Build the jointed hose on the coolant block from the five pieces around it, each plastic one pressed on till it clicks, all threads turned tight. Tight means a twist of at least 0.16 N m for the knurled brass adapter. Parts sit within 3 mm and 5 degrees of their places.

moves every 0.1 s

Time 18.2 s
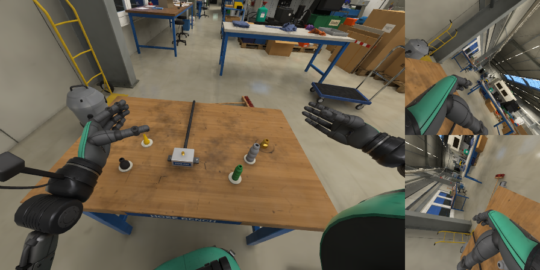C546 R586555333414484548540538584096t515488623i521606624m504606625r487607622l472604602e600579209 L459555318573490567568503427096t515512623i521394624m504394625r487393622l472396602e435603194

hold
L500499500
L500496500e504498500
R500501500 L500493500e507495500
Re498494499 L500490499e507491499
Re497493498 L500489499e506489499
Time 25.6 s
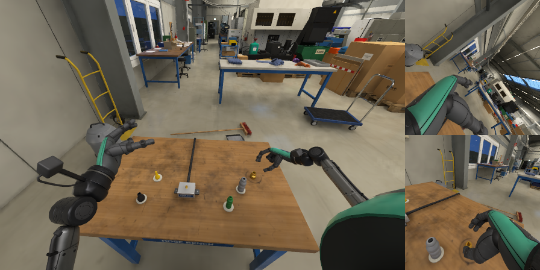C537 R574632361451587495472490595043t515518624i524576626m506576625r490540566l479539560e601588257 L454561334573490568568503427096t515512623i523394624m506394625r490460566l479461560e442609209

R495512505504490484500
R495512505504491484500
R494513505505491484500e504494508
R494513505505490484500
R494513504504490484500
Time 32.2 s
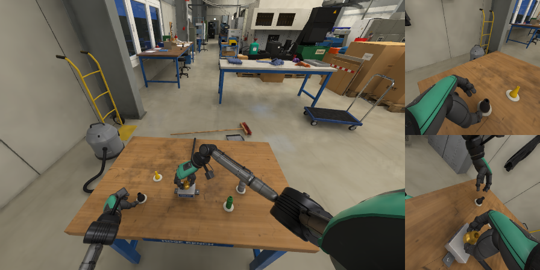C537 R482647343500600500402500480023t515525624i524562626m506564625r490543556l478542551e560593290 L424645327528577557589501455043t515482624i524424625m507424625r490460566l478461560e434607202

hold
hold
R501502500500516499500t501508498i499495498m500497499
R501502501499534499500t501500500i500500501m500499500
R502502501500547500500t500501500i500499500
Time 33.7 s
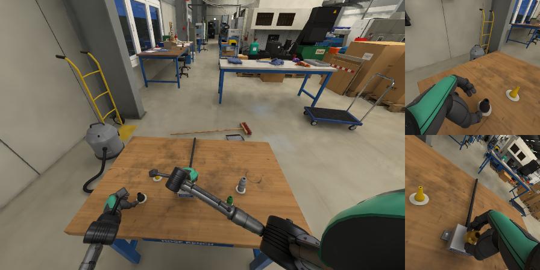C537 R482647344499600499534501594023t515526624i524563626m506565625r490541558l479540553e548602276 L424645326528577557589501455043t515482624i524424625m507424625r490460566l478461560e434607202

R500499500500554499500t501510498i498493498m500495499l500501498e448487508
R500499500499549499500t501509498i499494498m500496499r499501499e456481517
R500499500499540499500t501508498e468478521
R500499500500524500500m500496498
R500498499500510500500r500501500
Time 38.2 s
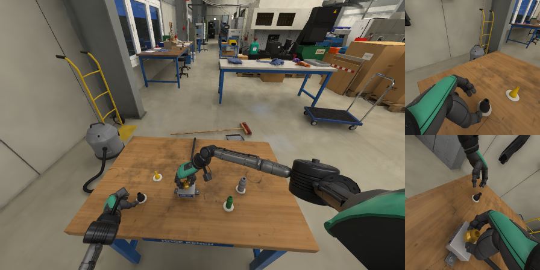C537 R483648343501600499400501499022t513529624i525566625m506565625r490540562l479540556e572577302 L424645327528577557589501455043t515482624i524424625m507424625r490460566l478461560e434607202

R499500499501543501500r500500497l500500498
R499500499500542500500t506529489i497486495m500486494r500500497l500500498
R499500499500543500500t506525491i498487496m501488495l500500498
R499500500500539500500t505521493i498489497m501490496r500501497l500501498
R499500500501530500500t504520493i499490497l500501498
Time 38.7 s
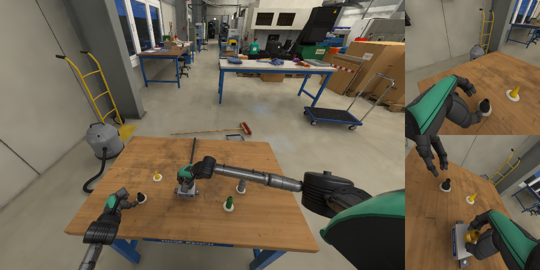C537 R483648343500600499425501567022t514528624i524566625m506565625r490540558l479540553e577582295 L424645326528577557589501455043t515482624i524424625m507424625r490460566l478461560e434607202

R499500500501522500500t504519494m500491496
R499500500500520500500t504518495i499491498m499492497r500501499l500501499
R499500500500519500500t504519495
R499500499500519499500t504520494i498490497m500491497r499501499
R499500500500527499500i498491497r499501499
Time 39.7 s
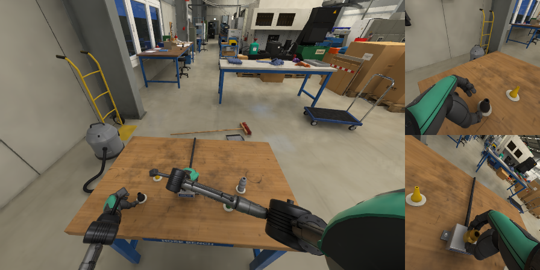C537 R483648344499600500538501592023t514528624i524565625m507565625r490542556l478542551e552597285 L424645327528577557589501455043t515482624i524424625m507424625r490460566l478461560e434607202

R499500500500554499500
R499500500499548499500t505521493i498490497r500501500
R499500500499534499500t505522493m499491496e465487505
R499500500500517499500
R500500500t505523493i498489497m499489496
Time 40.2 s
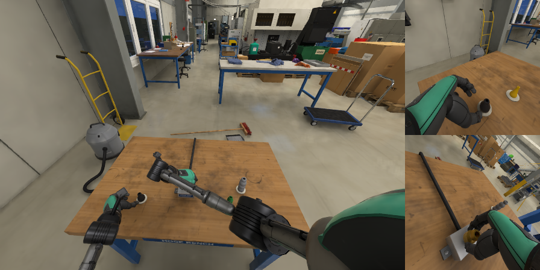C537 R482648344500600500588500547022t514528624i524565625m506565625r490543556l478542551e531594285 L425645327528577557589501455043t515482624i524424625m507424625r490460566l478461560e434607202

Rt505525491i498488496
Rt505526491i498487496m500489496
R500500500499499500500t502513496i499493498m500495498
R500500500499497500500t499500500i501500500m501500500
R500500500499492500500t500499500i500501500m500501500
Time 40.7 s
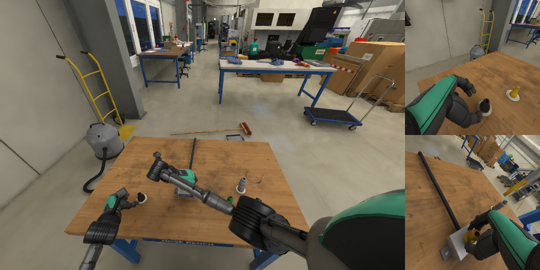C537 R482648343500600500588500548024t515527624i524566625m505565625r490543556l478542551e531594285 L424645327528577557589501455043t515482624i524424625m507424625r490460566l478461560e434607202

R500500500500484500500t500499500i500502500m500502500
R500500500500473500500t500498500i499502500m500502500
R500500500500459500500t499498500i500503500m500503500
R500500500500450500500t499497500m500503500e553503506
R501500500500447500500i500501500r500499501l500500501
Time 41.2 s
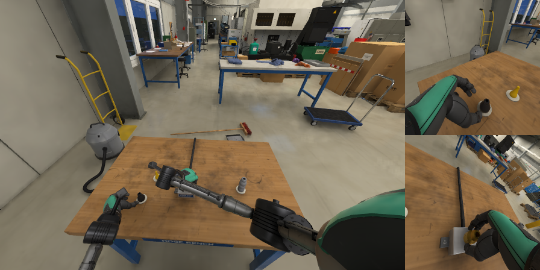C537 R482648344500600500549500587031t514524624i524570625m505569625r490543556l478542551e548597286 L424645327528577557589500455043t515482624i524424625m507424625r490460566l478461560e434607202

R501500500500446500500t500498500i500501500r500498503l501498503
R500500500500446501500m501501500r500499503l501497504e553485510
R500500499500446501500t501500500r500499506l500499504
R500499500500446501500r500499505l500500503
R500499500499446501500r500500504l500500503
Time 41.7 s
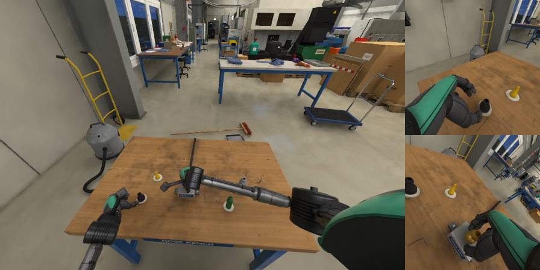C537 R482649343501600500457501590034t515522624i524571625m506571625r490541563l478540556e572589291 L424645327528577557589501455043t515482624i524424625m507424625r490460566l478461560e434607202

R500498501499447501500r500500502
R501499502500450501500r500500502l500500502
R501499502500455501500l501500501
R501498502499458501500l501500501e494476521
R500498502499458501500
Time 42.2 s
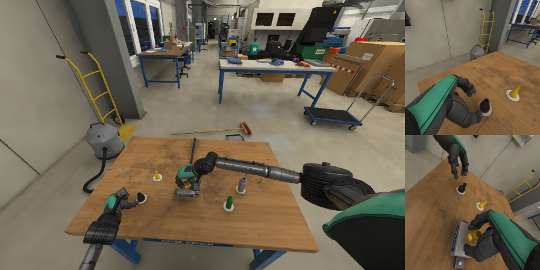C537 R483649343501600500404501527034t515522624i524571625m506571625r490541566l479540559e577576301 L424645327528577557589501455043t515482624i524424625m507424625r490460566l478461560e434607202

R499498503500458501500l500499501
R498499501499456501500
R498498501499451500500
R499499500500449500500
R499498500500453501500
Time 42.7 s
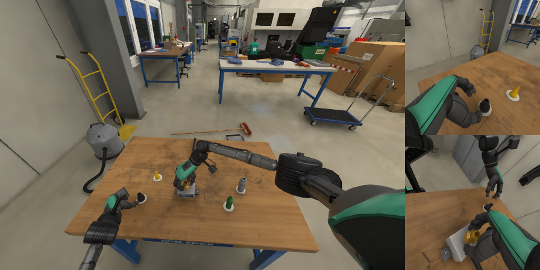C537 R482648343500600500415500448034t515522624i524571625m506571625r490541566l478539560e560574306 L424645327528577557589501455043t515482624i524424625m507424625r490460566l478461560e434607202

R500499500500464500500
R500499500500481500500
hold
R501499500500499499500
hold
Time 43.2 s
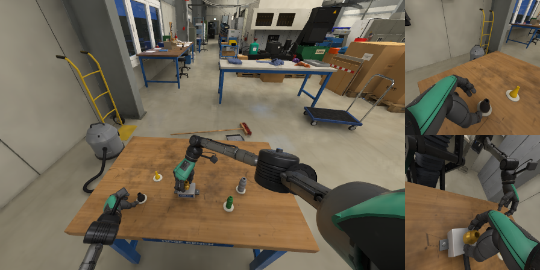C537 R482648343500600499436499423034t515522624i524571625m506571625r490541566l478539560e548573308 L424645327528577557589501455043t515482624i524424625m507424625r490460566l478461560e434607202

hold
R500500500500503500500t500504500i500496500m500496500
R500500500500505500500t500505500m500495500
R501500500500507500500i500496500m500495500
R500500500500510500500t500501500i500501500m500499500
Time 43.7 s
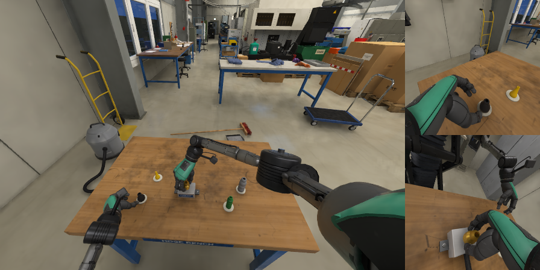C537 R482648343500600499432500427027t515525624i524567625m506567625r490541566l478539560e550573308 L424645327528577557589501455043t515482624i524424625m507424625r490460566l478461560e434607202

R500501500501523500500t501509498i499497499m500497498r500500499l501501499e530502498
R500501500501537500500t502520494i499492497m500492496r500500497l501500497
R501500499500547500500t503529489i498486496m499487494l501500497
R501500499500551501500t505531488i498486496m499486495r500500497l501500497
R500500498500548501500t506531488i498485495m499485494r500500497l501500497
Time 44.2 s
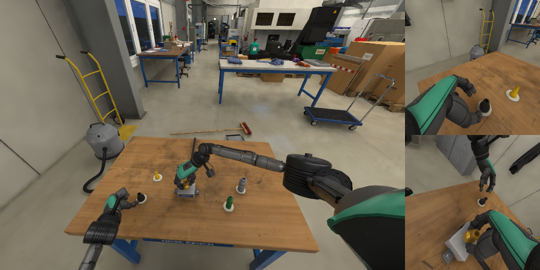C537 R483648344501600500404501473023t513528623i523566625m506565624r490540563l479539557e569574304 L424645327528577557589501455043t515482624i524424625m507424625r490460566l478461560e434607202

R500500498500544501500i498484495
R499500498500541500500r500500497l500500498
R499500498500541500500l500500498
R499500498500542500500
R499500498500544500500t506528490i498486496m501488495r500501498l500501498
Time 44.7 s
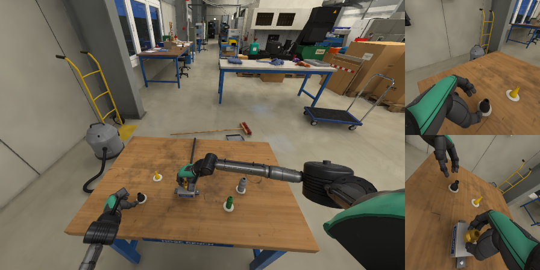C537 R483648343501600499412501548022t513529624i524566625m505565624r490540559l479539553e578577299 L424645327528577557589501455043t515482624i524424625m507424625r490460566l478461560e434607202

R499500498500550500500t506527490
R498500499501550500500t506525491r500501498
R498500499501538500500i498486496m500489496r500501499l500501499
R498500499501526500500t506524492i498487496
R498500500500520500500t506522492i498488496m499490496r499501499l500501500
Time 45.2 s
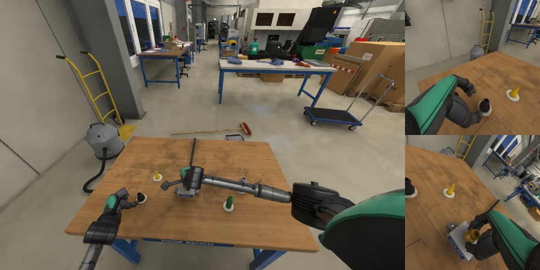C537 R483648343500600500468500595022t513528624i524566625m506565625r490542557l478541551e570588292 L424645327528577557589501455043t515482624i524424625m507424625r490460566l478461560e434607202

R498500500500519500500t505521493i498488497r499501499l500501500
R498500500500519500500i498489497
R499500500500525500500t506525491i498487496m500490496
R499500500500538500500r500501500
R498500500499551499500e448511493
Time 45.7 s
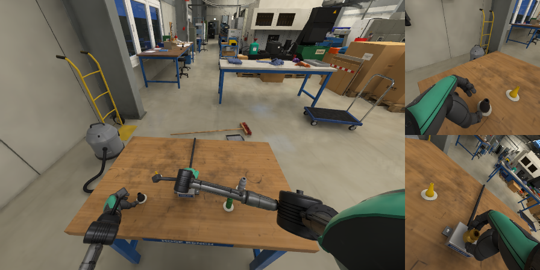C537 R483648343499600500507500600022t514528624i523566625m505564624r490543556l478542551e560594289 L424645327528577557589501455043t515482624i524424625m507424625r490460566l478461560e434607202

R498500501499557499500t505526491i498486496m500490496
R498500501500555499500
R499500501500549499500
R499500500500538499500t506525491i498487496
R499500500500521499500t506524492i498488496m501491496
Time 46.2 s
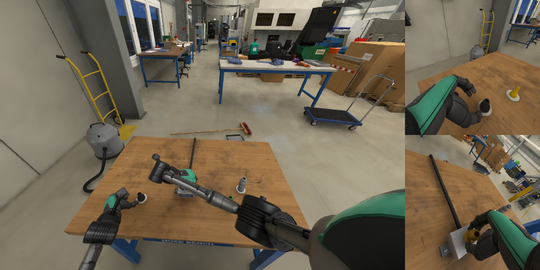C537 R483648343500600500586500552022t514528624i523566625m505564624r490543556l478542551e534594286 L424645327528577557589501455043t515482624i524424625m507424625r490460566l478461560e434607202

Rt506523492
Rt505523493m500491497
Rt505524492
Rt503515496i499492498m500494498
R500499501500497500500t500502500i500499500m501499500
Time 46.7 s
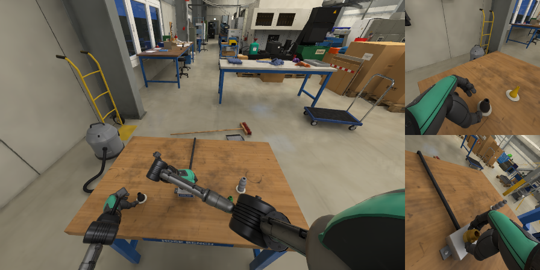C537 R482648343500600500589500546023t514528624i523566625m506565625r490543556l478542551e531593286 L424645327528577557589501455043t515482624i524424625m507424625r490460566l478461560e434607202

R500499502500493500500t500499500i500501500m501501500
R500500501500486500500t500499500i500501500m500502500e515502503
R500500501500475500500t500499500i500502500
R500500501500461500500t501498500i500503500m500502500
R500500500500451500500t500497500i500503500m500503500
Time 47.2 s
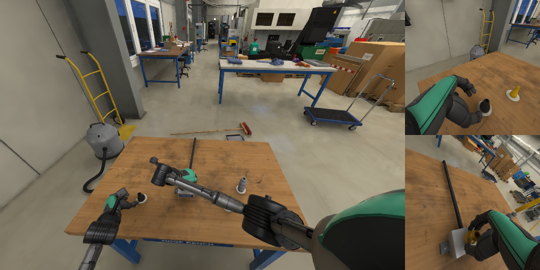C537 R482648344500600500567500574029t514524624i523569625m506568625r490543556l478542551e542595287 L425645327528577557589500455043t515482624i524424625m507424625r490460566l478461560e434607202

R501500499500447500500i500501500e556497508
R501500499500446500500r500498502l500499502
R500499500499446500500t501500500m500501500r500498504l501498503
R500499500499446501500i500501500r500497504l501498506e547480511
R500499500500446501500m500501500r500499505l500500504
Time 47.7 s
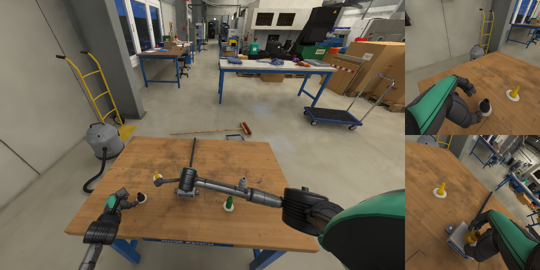C537 R482648343501600499479501598033t515522624i523570625m506570625r490541560l478540555e568590291 L424645327528577557589501455043t515482624i524424625m507424625r490460566l478461560e434607202

R501499500500447501500r500500504l500500503
R500499500500448501500r500501503l500500502
R500499502499451501500r500500502
R500499502499455501500r500500502
R500499503500459501500l501500501e496475520
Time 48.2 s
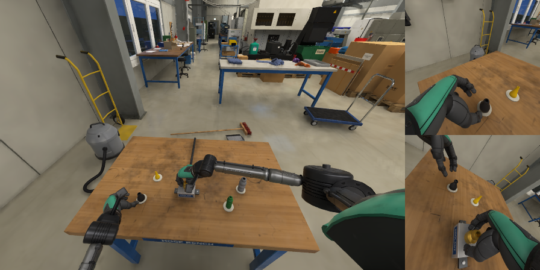C537 R482649343501600499414502551034t515522624i523571625m506571625r490540564l478540558e578577299 L424645327528577557589501455043t515482624i524424625m507424625r490460566l478461560e434607202

R500499502500460501500
R500498503500460500500r500500501
R499498501499458501500l500499501
R499498501499454501500
R499499500500450501500
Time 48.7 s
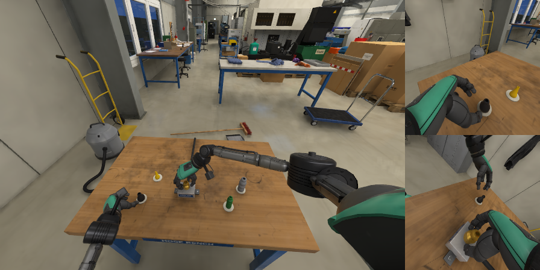C537 R483648343501600500402501481034t515522624i523571625m506571625r490540566l479539560e567573306 L424645327528577557589501455043t515482624i524424625m507424625r490460566l478461560e434607202

R499499500500451500500
R499499500500457500500
R500498500500472500500
hold
hold
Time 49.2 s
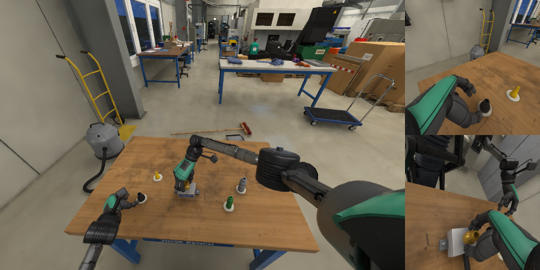C537 R483648343499600499436499423034t515522624i523571625m506571625r490540566l478539560e549572308 L425645327528577557589500455043t515482624i524424625m507424625r490460566l478461560e435607202

hold
R500500500500502499500t500501500i500499500m500499500
R499500500500504500500t500505500i500496500m500495500
R500500500500506500500
R500500500500510500500t500504500i500496500m500495500e514499500
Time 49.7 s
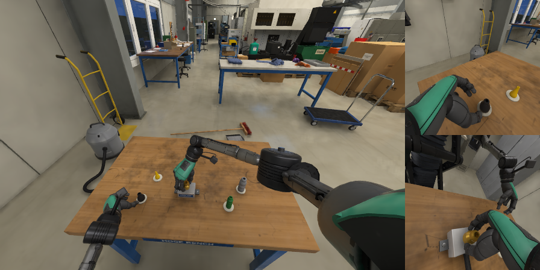C537 R483648343500600499432500427027t515525624i523568625m506567625r490540566l478539560e551572308 L425645327528577557589501455043t515482624i524424625m507424625r490460566l478461560e434607202

R500501500500524500500t500502500i500499500m500499500
R501501500500538500500t502515496i500494498m500494497r500500498l501501498
R502500499500547500500t503527491i499488496m500489495r500500497l501500497
R501500499500550500500t505532487i498485495m499486494r500500497l501500497e546497491
R500500499500548500500r500500497l501500497
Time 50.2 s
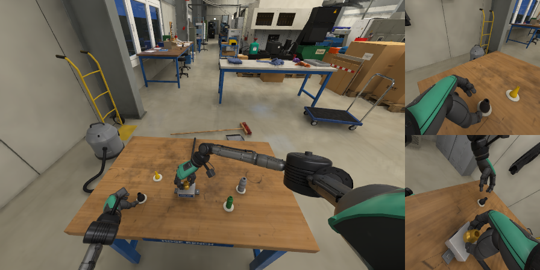C537 R483648343501600499402501482022t513529624i524566625m506566624r490540564l479539557e569573305 L424645326528577557589501455043t515482624i524424625m507424625r490460566l478461560e434607202

R500499499500543501500t506531488i498484495m499484494r500500497e526497492
R500499498500540501500i498483495r500500497l500500498
R499499498500540500500t506530488m501486494r500500497l500500498
R499500498501540500500t506527490i497485496m501487495l500500498
R499500498501542500500t506525491i497487496m501488495r500501497l500501498
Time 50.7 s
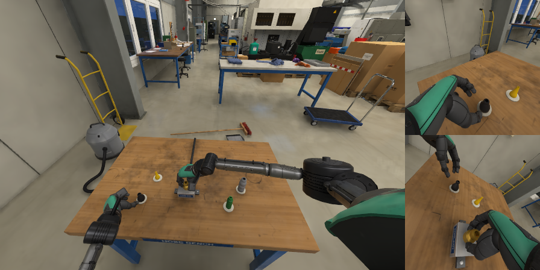C537 R483649343500600499415501552022t513529624i524566625m506565625r490540559l479539554e578575300 L424645327528577556589501455043t515482624i524424625m507424625r490460566l478461560e434607202

R498500498500548500500t506522492i498488496m500490496l500501498
R498500499500554500500t506519494i498490497m500491497
R498500499501557500500t505518495m500492497r500501499l500501499
R498499500501558499500t505518495e457527488
R498500500500558499500t505517495i498491498r499501499l500501499
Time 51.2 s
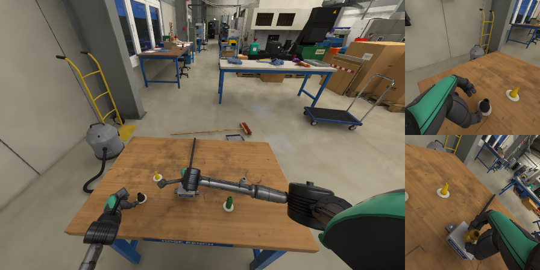C537 R483649343499600499490501600023t514528624i524566625m506565625r490542557l478541551e566589292 L424645327528577557589501455043t515482624i524424625m507424625r490460566l478461560e434607202

R498499500500558499500t505518494r499501499
R499499500500558499500t506522493i499490497m500491497e441509492
R499500501500556499500t506524492i499488496m500490496r500501499
R499499501500550499500t505526491i498487496m500489496
R499499501500541499500t506527490r500501500
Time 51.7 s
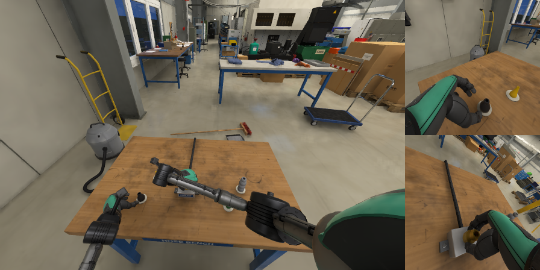C537 R483648343499600499577501564022t514527624i524565625m506564625r490543556l478542551e539594289 L424645327528577557589501455043t515482624i524424625m507424625r490460566l478461560e434607202

R499499501500525499500t506526491
R499499501t506525491i498488496m500490496
hold
Rt506522493i498489497m500491497
R500500500t505521494i498490497m500492497
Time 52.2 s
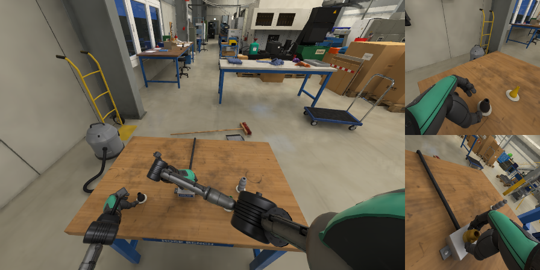C537 R482648343500600499589500546022t515528624i524566625m506564625r490543556l478542551e532592288 L424645327528577557589501455043t515482624i524424625m507424625r490460566l478461560e434607202

hold
hold
hold
R500500500
hold
hold
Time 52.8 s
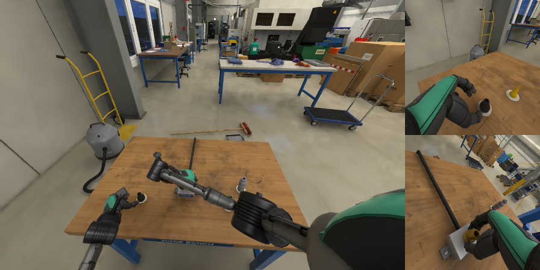C537 R483648343500600500589500546023t516528624i523567625m506564625r490543556l478542551e533592288 L424645327528577557589501455043t515482624i524424625m507424625r490460566l478461560e434607202

hold
hold
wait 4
R500500501500498500500t501511497i499494498m500496498
R500499502500495500500t499500500i500499500m500499500
R500499502500488500500t500499500i500501500m500501500
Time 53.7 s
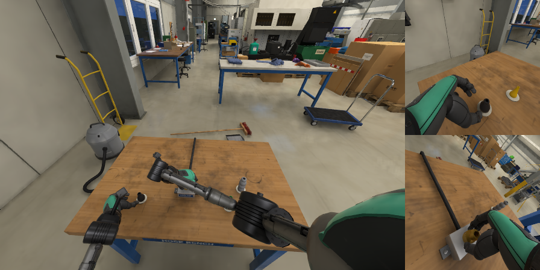C537 R483648343500600499586500550025t516526625i523567625m506565625r490543556l478542551e533592288 L424645327528577557589501455043t515482624i524424625m507424625r490460566l478461560e434607202

R499500502500479500500t500499500i500502500m500502500
R499500501500466500500t501499500i500503500m500502500
R500500500500454500500t500498500i500503500m500502500e548503506
R501500499500448500500t500496500m500503500
R501500499500446500500t500497500
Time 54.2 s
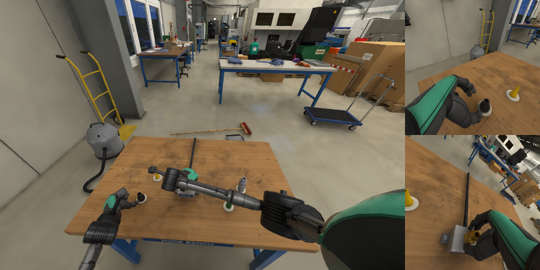C537 R482648344501600499541500591031t516523625i523571625m506569625r490543556l478542551e552594290 L424645327528577557589501455043t515482624i524424625m507424625r490460566l478461560e434607202

R500499500500446501500m500502500r500499502l500499501e553486509
R500499500500446501500t499500500m500501500r500500504l501498505
R500499500500446501500m500501500r500499504l500499504
R501500500500446501500l501498504e535473514
R501499501499448501500r500497504l501499504
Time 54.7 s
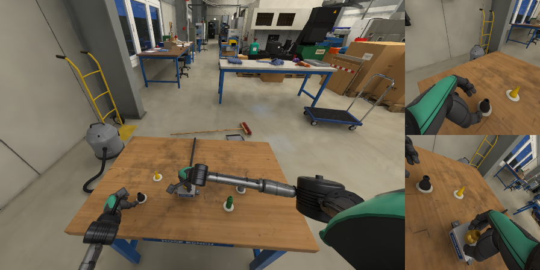C537 R482649343501600500441501581034t515522625i523571625m506571625r490542561l479539556e574584295 L424645327528577557589501455043t515482624i524424625m507424625r490460566l478461560e434607202

R501499501499450501500r500498504l501500504
R500499501499455501500r500499504
R500498502500459501500
R500499503500461501500r500500502l500500501
R500499503500461501500
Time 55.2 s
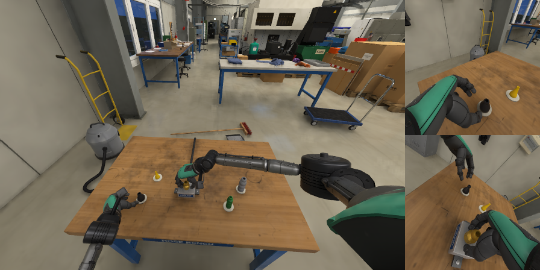C537 R483649343501600500401501517034t515522625i523571625m506571625r490540566l479539559e577572303 L424645327528577557589501455043t515482624i524424625m507424625r490460566l478461560e434607202

R499499502499460501500
R499498501499456500500
R499498500500451500500
R499498500500450501500
R499499499500454501500
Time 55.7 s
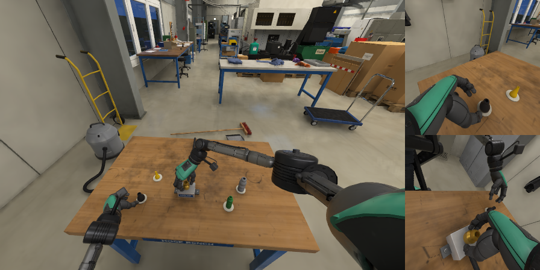C537 R483648343500600500415500447034t515522625i523571625m506571625r490540566l479539560e560573307 L424645327528577557589501455043t515482624i524424625m507424625r490460566l478461560e434607202

R499499499500466500500
R500500500500482499500
hold
hold
hold
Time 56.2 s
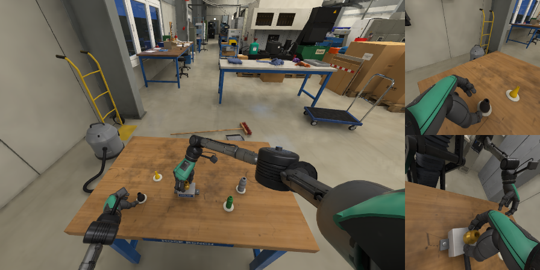C537 R483648343500600499436499423034t515522625i523571625m506571625r490540566l479539560e548572309 L424645327528577557589501455043t515482624i524424625m507424625r490460566l478461560e434607202

R500500500500502500500t500506500i500496500m500495500
R500500500500505500500
R500500500500507500500t500506500i500495500m500495500
R500499500500510500500t500503499i500499500m500499499e514499500
R500500500500523500500t501515495i500494498m500493497r500500498l500500498
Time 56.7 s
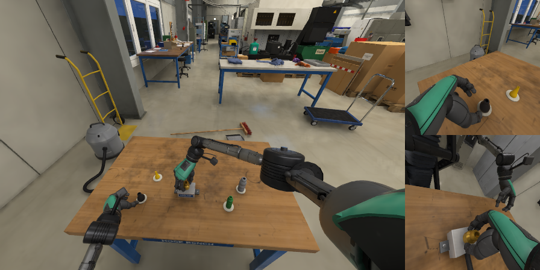C537 R483648344500600500427500432026t515526625i523567625m506567625r490540566l479539560e552572309 L424645327528577557589501455043t515482624i524424625m507424625r490460566l478461560e434607202

R500500500500538500500t503528490i499489496m500488495r500500497
R500500499500547500500t504533487i498485495m499485494r500500497l501500497
R500500499501550500500r500500497e545497492
R500500499500547500500t505532487i497485495r500500497l501501498
R500499499500542501500r500500497l501500498e525497493
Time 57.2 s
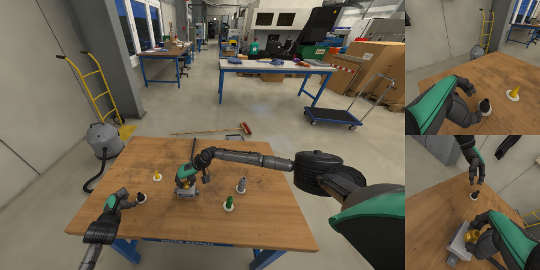C537 R483648343501600500400501506022t514529624i523566625m505565624r490540561l479540556e573572305 L424645327528577557589501455043t515482624i524424625m507424625r490460566l478461560e434607202

R499500500500539501500t505530488r500500497l500500498
R499500500500538501500t505529489i498486496m501487495l500500498
R499500499500539500500t504528489r500501497l500500498
R499500500500539500500t504527490i499487496m501488495l500501498
R499500500500533500500t504525491m500488495l500501498
